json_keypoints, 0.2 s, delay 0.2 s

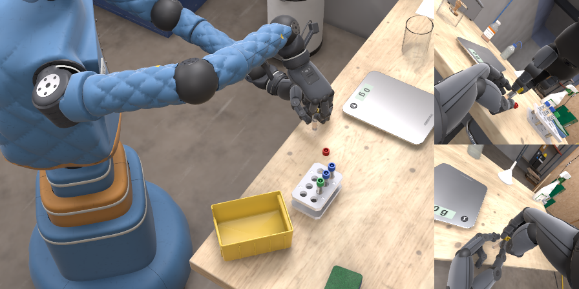R 650 -263 76, 0 0 -100, 45 -89 0, 5, tips 17 35 123, 24 54 124, 6 59 124, -14 43 57. L 648 -257 40, 3 -100 -10, -100 -3 0, 20, tips 17 -28 123, 25 -65 125, 6 -65 124, -13 -40 66. Camera 314 -1375 1409, 5 62 -78, 98 -17 -7
{"right": {"points": [650.0, -263.4, 195.9, 644.5, -252.0, 76.0, 655.8, -274.3, 75.9], "thumb": [17.3, 34.8, 122.6], "index": [24.1, 53.6, 123.9], "middle": [5.6, 59.1, 124.2], "ring": [-13.6, 42.9, 56.5]}, "left": {"points": [644.7, -137.8, 51.7, 628.1, -257.8, 40.2, 667.8, -256.7, 40.3], "thumb": [16.8, -28.3, 123.0], "index": [25.1, -64.7, 124.5], "middle": [5.6, -64.5, 124.3], "ring": [-13.1, -40.1, 66.5]}}

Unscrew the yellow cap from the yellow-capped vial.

{"right": {"points": [650.1, -263.3, 194.8, 645.6, -254.1, 74.8, 654.6, -272.0, 74.8], "thumb": [20.2, 62.2, 110.8], "index": [23.1, 39.7, 117.9], "middle": [5.6, 41.9, 116.1], "ring": [-13.4, 42.7, 56.6]}, "left": {"points": [644.8, -137.8, 51.7, 633.6, -257.6, 40.2, 662.4, -256.9, 40.2], "thumb": [16.9, -32.2, 123.0], "index": [24.8, -56.6, 124.6], "middle": [5.6, -57.2, 124.3], "ring": [-13.0, -40.1, 67.1]}}
